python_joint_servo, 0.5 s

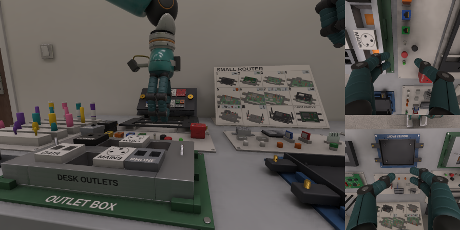R joints 127 85 -65 117 118 -104 -24, 414 -231 216, 0 0 -100, 0 100 0, 30, tips 0 -24 146, 12 23 147, -12 23 147. L joints 141 51 -106 95 -65 72 60, 525 70 83, 1 0 -100, 100 -8 1, 52, tips 0 35 145, 12 -34 147, -12 -34 147. Torso joints 359. Base. Camera 184 10 134, 98 11 -16, 11 -99 0
right.servo_j([2.220, 1.487, -1.129, 2.046, 2.052, -1.820, -0.418])
right.gripper.move(0.030)
right.move_thumb(0.000, -0.024, 0.146)
right.move_index(0.012, 0.023, 0.147)
right.move_middle(-0.012, 0.023, 0.147)
left.servo_j([2.464, 0.892, -1.856, 1.652, -1.129, 1.254, 1.046])
left.gripper.move(0.052)
left.move_thumb(0.000, 0.035, 0.145)
left.move_index(0.012, -0.034, 0.147)
left.move_middle(-0.012, -0.034, 0.147)
torso.move(0.359)
base.move(0.000, 0.000, 0.000)

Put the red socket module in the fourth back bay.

right.servo_j([2.219, 1.487, -1.129, 2.046, 2.053, -1.819, -0.418])
right.gripper.move(0.031)
left.servo_j([2.363, 0.509, -1.787, 1.011, -1.069, 1.402, 0.810])
